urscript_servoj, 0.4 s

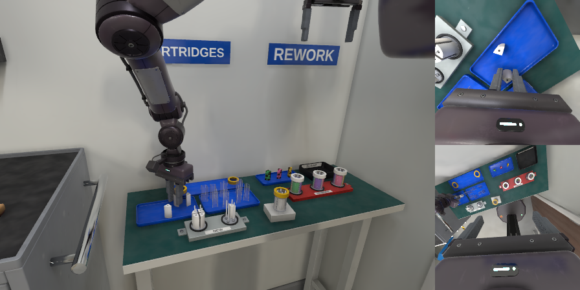R joints 153 -5 -137 100 -25 54 -160, 443 30 496, 0 0 -100, 0 -100 0, 110. L joints 43 57 -80 65 -52 -9 56, 421 441 32, 0 0 -100, 59 80 0, 21. Torso joints 923. Base. Camera -216 367 439, 94 -8 -34, -8 -100 2
servoj([2.6785, -0.0864, -2.3870, 1.7428, -0.4449, 0.9481, -2.7879]) # right
rq_move(0) # right
servoj([0.7431, 0.9963, -1.3895, 1.1306, -0.9023, -0.1601, 0.9731]) # left
rq_move(205) # left
set_torso([0.923])
set_base([0.000, 0.000, 0.0000])

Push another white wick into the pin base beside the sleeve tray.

servoj([0.7452, 0.9951, -1.3889, 1.1275, -0.9064, -0.1578, 0.9718]) # left
rq_move(212) # left
set_base([0.000, 0.000, 0.0003])
